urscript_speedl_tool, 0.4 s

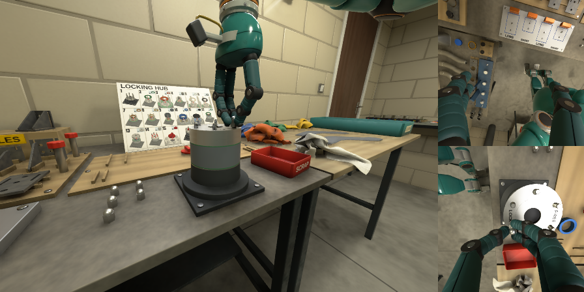R 30 18 271, 0 100 0, -55 0 83, 1, tips 0 -10 145, 12 7 147, -12 7 146. L -460 -244 -172, 0 100 0, 77 0 64, 126, tips 0 75 145, 12 -74 147, -12 -74 147. Base. Head -40 15. Camera 1018, 0 26 97, 100 0 0

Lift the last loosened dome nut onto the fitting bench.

speedl(in_tool([-0.005, 0.001, -0.004, 0.00, 0.00, -2.08]), a=5) # right
rq_move(255) # right
set_thumb([0.000, 0.000, 0.000]) # right
set_index([0.000, 0.000, 0.000]) # right
set_middle([0.000, 0.000, 0.000]) # right
speedl(in_tool([0.000, 0.000, 0.000, 0.00, 0.00, 0.00]), a=5) # left
rq_move(0) # left
set_thumb([0.000, 0.000, 0.000]) # left
set_index([0.000, 0.000, 0.000]) # left
set_middle([0.000, 0.000, 0.000]) # left
set_base([0.000, 0.000, 0.000])
set_head([0.00, 0.00])
